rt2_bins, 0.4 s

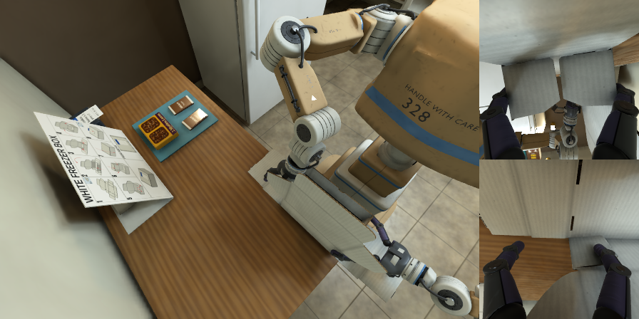R 453 -189 878, 26 -1 -97, 2 100 -1, 115, tips 0 -66 146, 0 66 146. L 393 36 871, 3 -92 -38, 99 -1 11, 126, tips 0 88 137, 0 -82 141. Base. Camera 667 -76 1574, -25 -38 -89, -73 67 -8

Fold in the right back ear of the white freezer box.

0 119 119 128 128 128 128 17 128 128 128 128 128 128 128 128 128 128 128 128 0 128 128 128 128 128 128 128 128 128
